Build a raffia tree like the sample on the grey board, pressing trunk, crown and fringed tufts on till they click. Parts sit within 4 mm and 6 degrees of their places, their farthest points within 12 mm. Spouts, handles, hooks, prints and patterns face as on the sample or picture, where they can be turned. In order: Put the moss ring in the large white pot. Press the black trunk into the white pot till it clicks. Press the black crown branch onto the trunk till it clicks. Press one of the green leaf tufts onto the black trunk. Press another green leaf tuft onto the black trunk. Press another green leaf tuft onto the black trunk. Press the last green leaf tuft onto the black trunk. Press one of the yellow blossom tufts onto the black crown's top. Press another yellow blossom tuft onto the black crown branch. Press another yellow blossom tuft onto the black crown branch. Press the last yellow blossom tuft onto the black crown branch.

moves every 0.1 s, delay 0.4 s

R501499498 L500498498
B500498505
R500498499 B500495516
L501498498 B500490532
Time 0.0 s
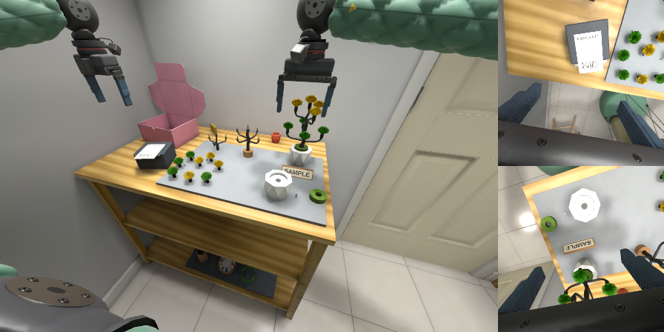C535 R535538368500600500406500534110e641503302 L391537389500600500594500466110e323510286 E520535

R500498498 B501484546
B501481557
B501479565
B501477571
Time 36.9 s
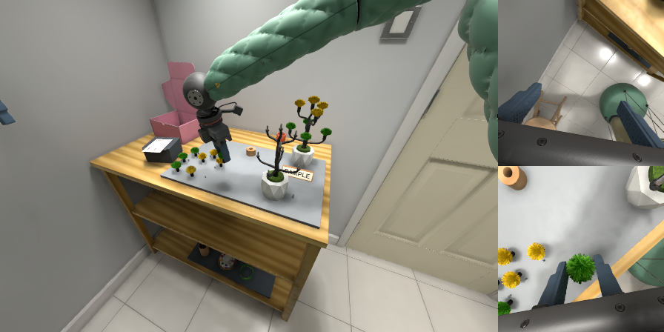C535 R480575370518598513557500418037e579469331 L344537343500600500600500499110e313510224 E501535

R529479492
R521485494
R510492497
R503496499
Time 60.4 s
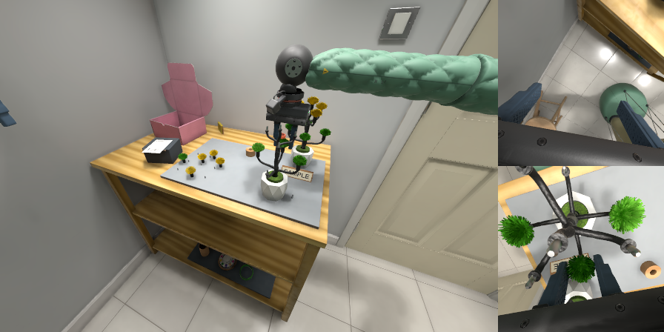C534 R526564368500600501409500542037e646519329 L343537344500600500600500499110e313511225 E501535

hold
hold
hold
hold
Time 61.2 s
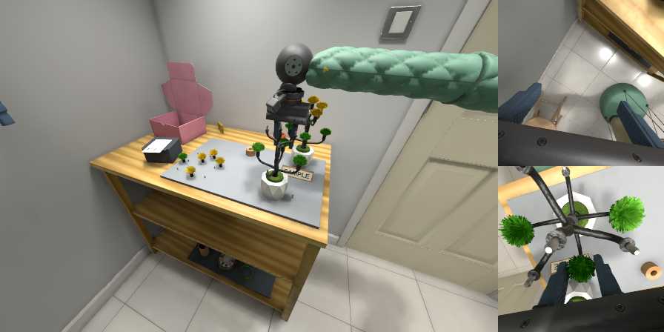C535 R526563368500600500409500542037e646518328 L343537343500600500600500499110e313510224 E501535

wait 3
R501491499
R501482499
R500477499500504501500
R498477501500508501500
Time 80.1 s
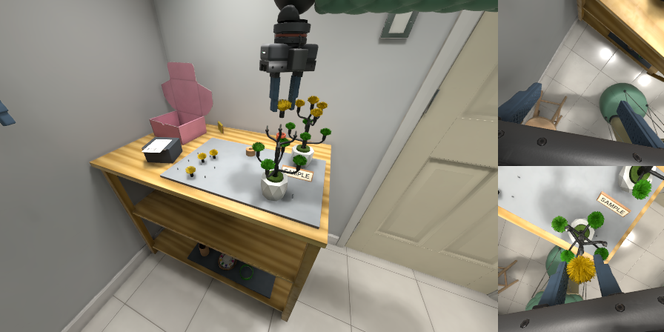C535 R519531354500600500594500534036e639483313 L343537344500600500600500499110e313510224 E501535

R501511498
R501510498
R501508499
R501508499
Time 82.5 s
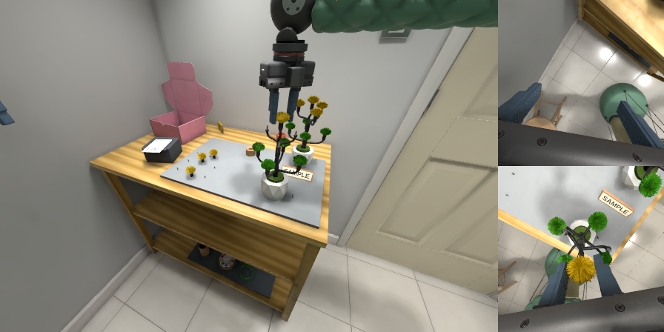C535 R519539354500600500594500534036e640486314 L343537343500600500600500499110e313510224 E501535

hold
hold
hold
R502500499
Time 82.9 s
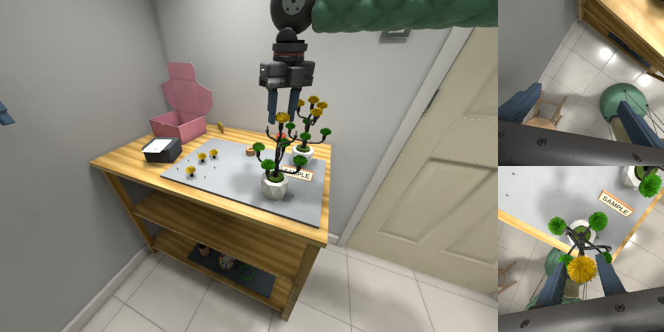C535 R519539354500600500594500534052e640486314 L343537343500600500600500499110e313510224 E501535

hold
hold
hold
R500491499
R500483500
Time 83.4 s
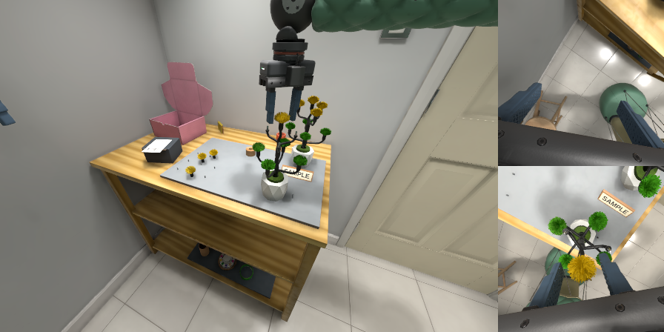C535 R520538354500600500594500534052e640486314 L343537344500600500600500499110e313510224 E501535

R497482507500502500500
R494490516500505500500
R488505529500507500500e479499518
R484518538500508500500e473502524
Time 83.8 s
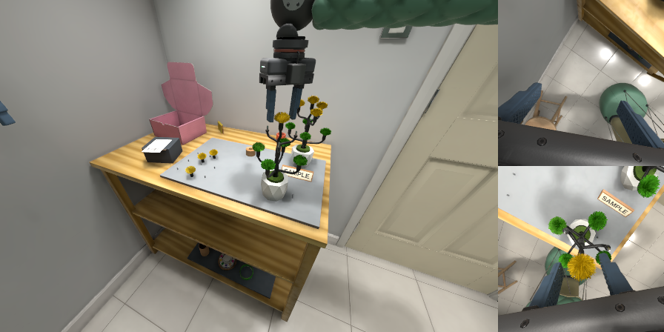C535 R519536354500600500594500534052e640485314 L343537344500600500600500499110e313510224 E501535

R482526542500508500500e471507528
R482529541501507500500e471510529
R480530538501507500500e469511529
R477530535501508500500
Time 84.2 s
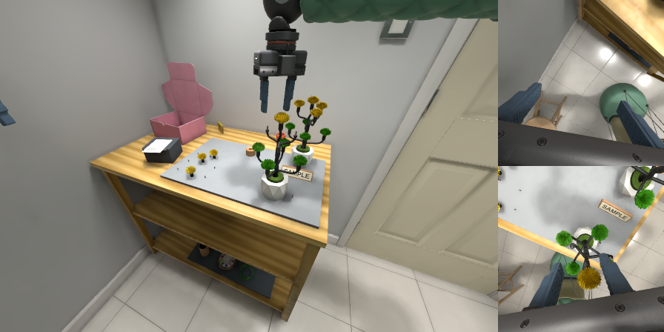C534 R515535364500600500596500527052e635484317 L343537344500600500600500499110e313510225 E501535

R474531533501508500500
R471530530501507501500
R468531528500508501500
R466530525500508500500
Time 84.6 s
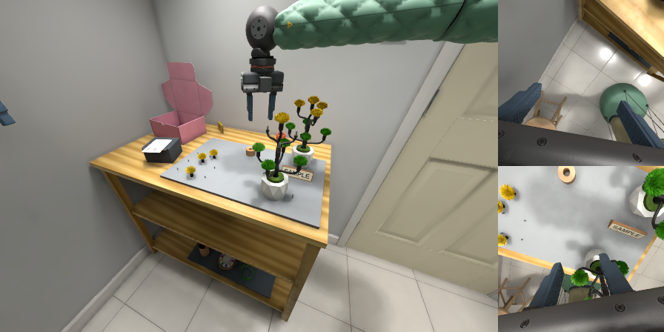C535 R506548381500600500599500516052e623486327 L343537343500600500600500499110e313510224 E501535

R464531522501508500500e454513525
R462530520501507500500e454514523
R460530519501507500500e452517523
R459529517501508501500e452519521
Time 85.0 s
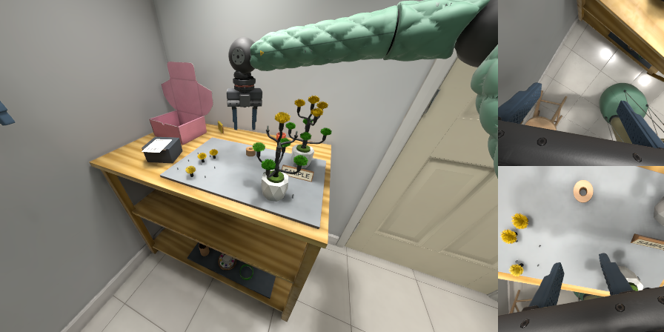C535 R493562394500600499600500504052e609492338 L343537343500600500600500499110e313510224 E501535

R460528515501508501500
R463526513500507500500
R472519509500505500500
R481513505501503501500
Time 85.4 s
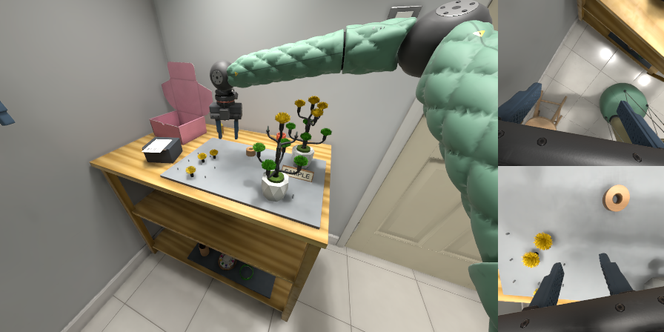C535 R476576403501600499600499493052e591497347 L344537343500600500600500499110e313510224 E501535

R491505502
hold
hold
R501498499500500500500
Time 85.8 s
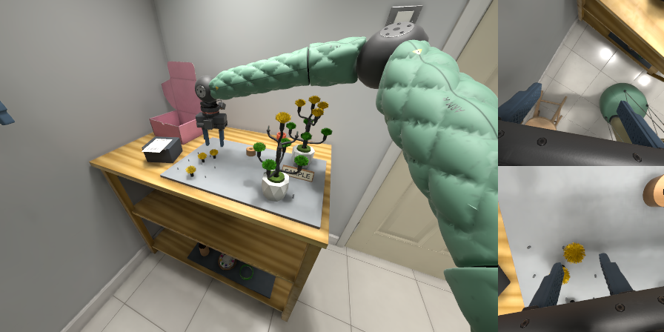C535 R462586408501600499599499484052e574503353 L344537343500600500600500499110e314510223 E501535

R501500499
R500506501
R501512502
R501515501
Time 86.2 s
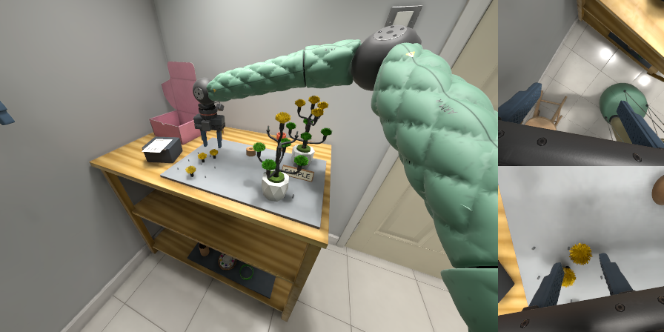C535 R460587409500600500599500483052e572504354 L344537343500600500600500499110e313510223 E501535

R501516499
R501515499
R501512499
R501506499
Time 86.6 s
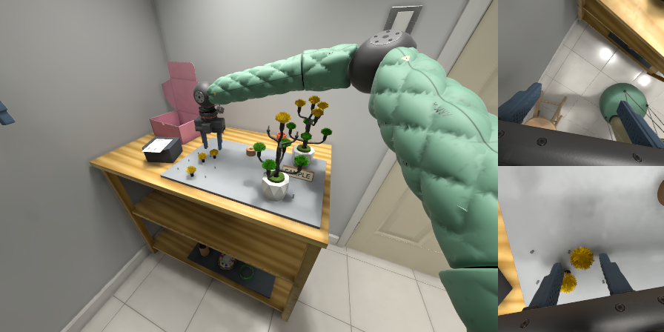C535 R460591410500600500599500483052e572506354 L344537343500600500600500499110e314510223 E501535

hold
hold
R501498499500501500468
R501499499
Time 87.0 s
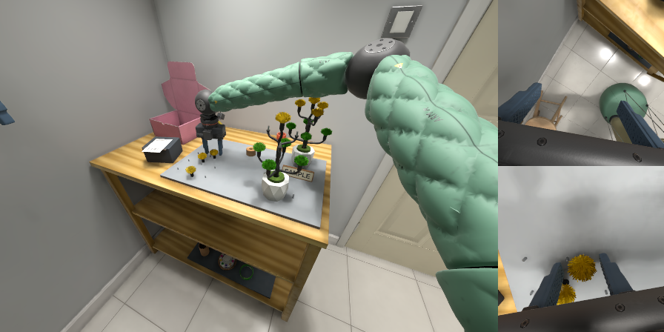C535 R460597410500600500599500483052e571509356 L344537343500600500600500499110e313510223 E501535

hold
hold
hold
hold
hold
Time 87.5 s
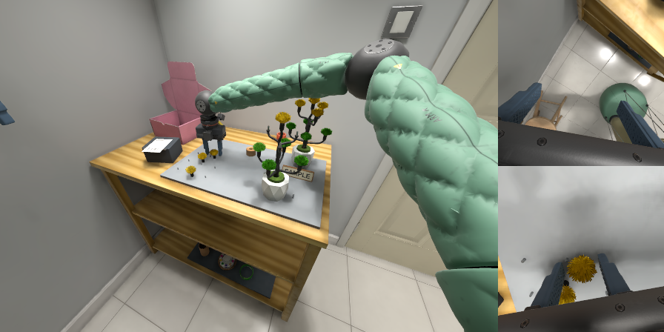C535 R460597410500600499598500482039e571510356 L344537343500600500600500499110e313510223 E501535

hold
R501490499500499500500
R502481498
R507470493501496500500
R514462487500493500500e511484493
R521459481500492500500e519481490
R526460477500491500500e524483489
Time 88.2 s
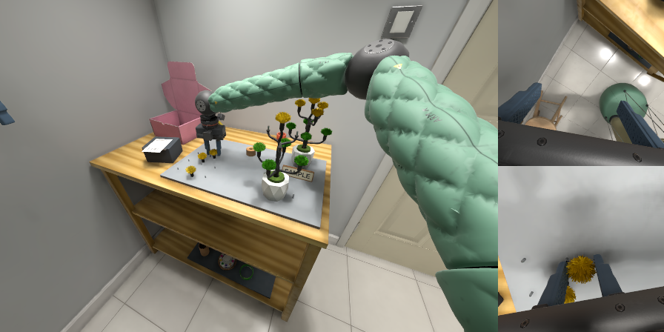C535 R460596410500600499599500483037e571509356 L344537343500600500600500499110e313510223 E501535

R529463474500491500500e528485488
R530465473499492500500e529486487
R531467472499492500500
R532467471499492500500
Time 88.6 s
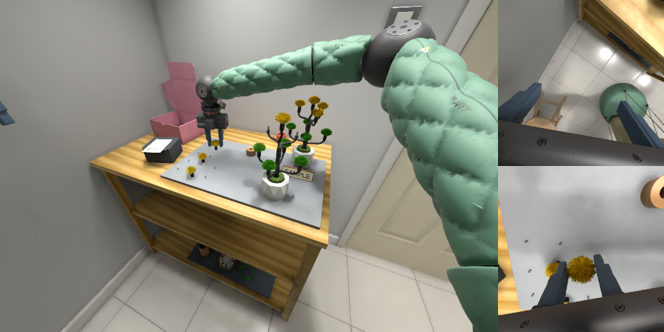C535 R465582405500600500600500491037e578501352 L344537343500600500600500499110e314510223 E501535

R532469470499492500500
R532469470500491500500
R532470470500491500500
R532469470499492500500
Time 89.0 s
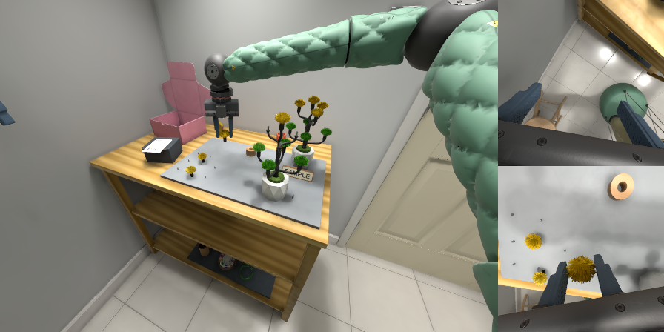C535 R478567394500600500600500504037e594493344 L344537343500600500600500499110e313510224 E501535

R533469470499492499500e529491480
R532470471500492499500e527492479
R532470470500492500500e528495479
R530472472499493500500e526498482
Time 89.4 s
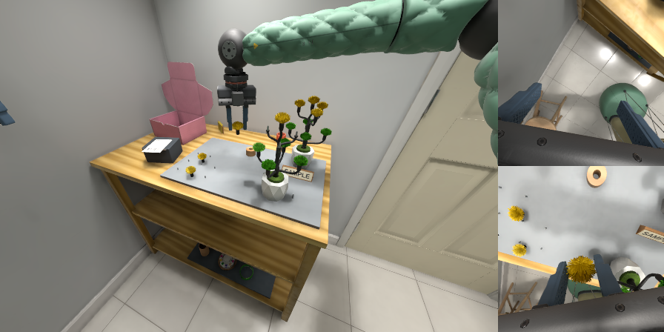C535 R491555382500600501599500517037e609488336 L344537343500600500600500499110e313510224 E501535

R523478480499495500500e517499488
R516486487499496500500e510500493
R508493493e503501498
hold
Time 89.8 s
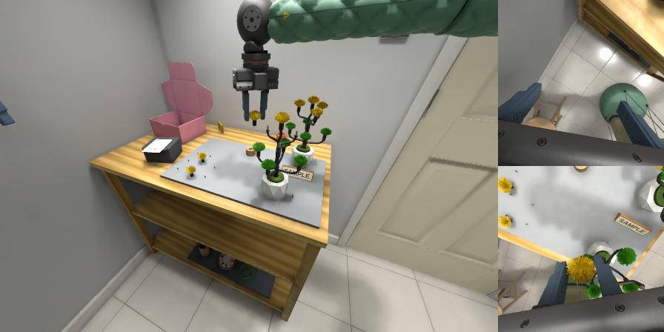C535 R505542369500600501596500528037e624484325 L343537343500600500600500499110e313510224 E501535

hold
hold
R503504497
R504509496
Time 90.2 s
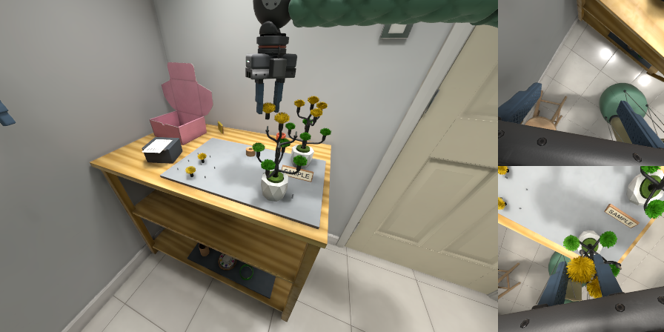C535 R512536364500600499594501534037e631484320 L343537344500600500600500499110e313510224 E501535

R503511497
R501510499
R500510499
R501509499
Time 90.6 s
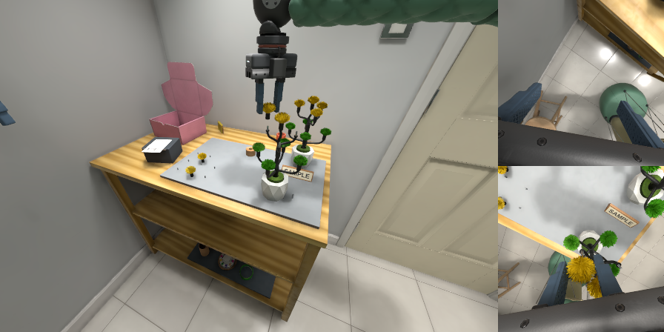C535 R512536363500600499594500534037e631484320 L343537344500600500600500499110e313510224 E501535

R502510498
R502510498500500500500
R502510498
R502513498
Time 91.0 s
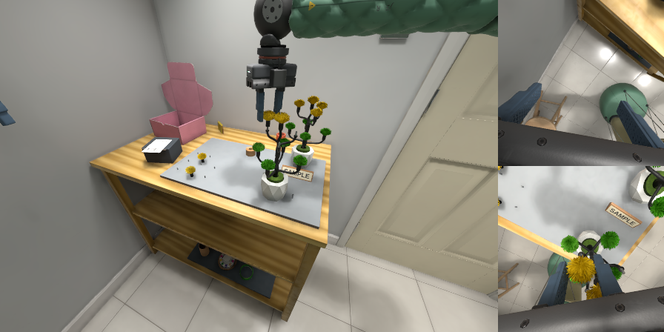C535 R512541363500600499594500534037e632486321 L343537344500600500600500499110e313510224 E501535

R502513498
R502513497
hold
hold
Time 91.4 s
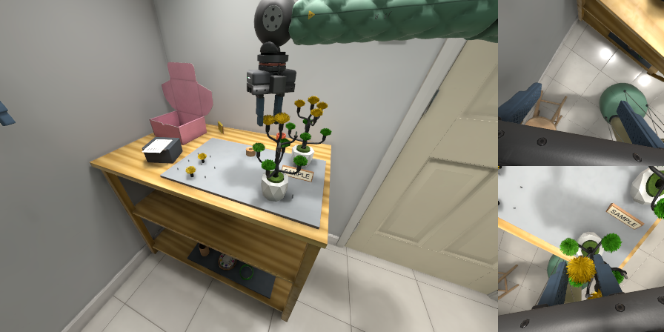C534 R512544363500600501594500534037e632488322 L343537344500600500600500499110e313510224 E501535

R502505498
R502499498
R502497498
R501496498
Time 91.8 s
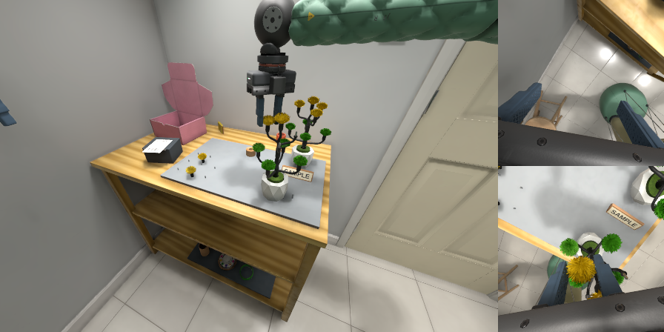C534 R512544363500600501594500534037e632488322 L343537344500600500600500499110e313510225 E501535

hold
hold
hold
hold
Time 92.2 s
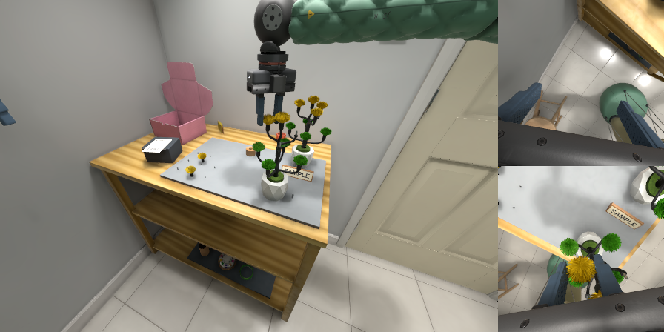C535 R512543363500600499594500534037e632488322 L343537344500600500600500499110e313510224 E501535

R501497499500500500515
hold
R501498498
hold
hold
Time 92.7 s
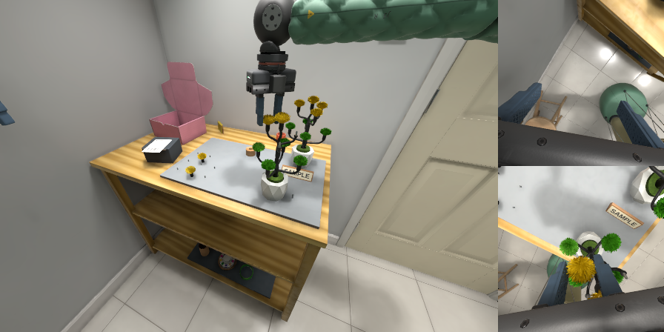C535 R512543363500600500594500534037e632487322 L343537343500600500600500499110e313510224 E501535

hold
hold
hold
R501491499e495495500
R501483499
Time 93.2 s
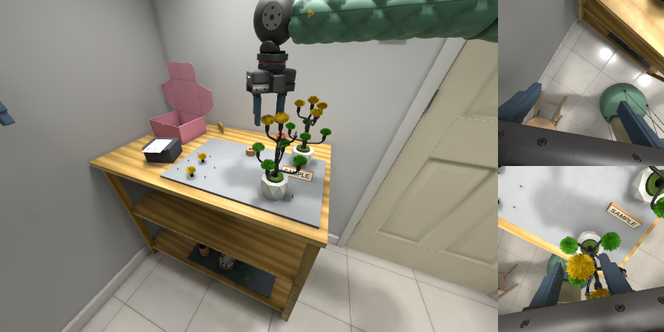C535 R512543363500600500594500534052e632487322 L343537344500600500600500499110e313510224 E501535

R499476499500503500500
R494476500500507500500
R483482503500512500500
R472490505500516500500
R464499507501518500500e461484513
